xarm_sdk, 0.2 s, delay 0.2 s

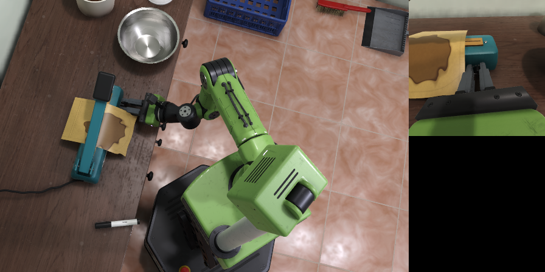R 473 150 29, 69 59 -42, 70 -69 17, 17. Camera -45 465 1757, 17 -27 -95, -53 -84 14
arm.set_servo_cartesian([472.7, 150.2, 29.2, 157.9, -63.0, 65.3])
arm.set_gripper_position(150)

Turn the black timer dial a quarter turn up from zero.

arm.set_servo_cartesian([475.1, 148.3, 30.0, 179.7, -64.8, 45.7])
arm.set_gripper_position(3)
